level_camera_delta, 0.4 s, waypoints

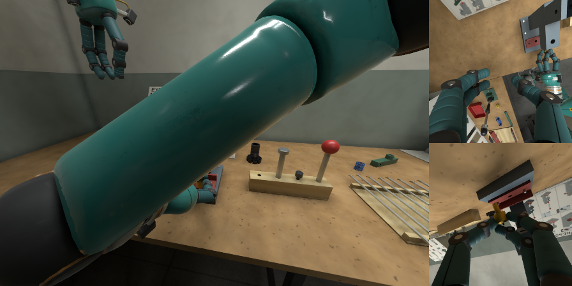R -32 203 266, 34 47 82, -82 -28 50, 4, tips 0 -14 144, 12 17 147, -12 -3 143. L -226 -23 351, 0 100 -1, 86 0 -50, 36, tips 0 27 145, 12 -26 146, -12 -26 147. Base. Head 11 23. Camera 284, 0 39 92, 100 0 0

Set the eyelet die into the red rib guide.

R479501505500499500496t500510496i500487495m500499500 L500500500500500500501t500500500i500500500m500500499
